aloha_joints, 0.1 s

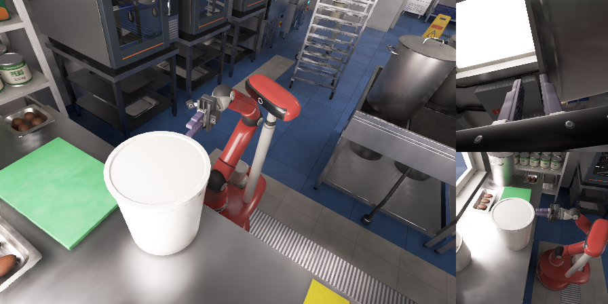R joints 9 -41 2 95 24 38 -108, 324 32 321, 99 12 -1, -1 -1 -100, 24. Torso joints 182. Camera 796 394 829, -64 -31 -70, -53 84 12
[0.151, -0.716, 0.028, 1.666, 0.413, 0.667, -1.889, 0.22, 0.182]

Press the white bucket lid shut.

[0.104, -0.717, 0.022, 1.666, 0.344, 0.657, -1.838, 0.22, 0.182]
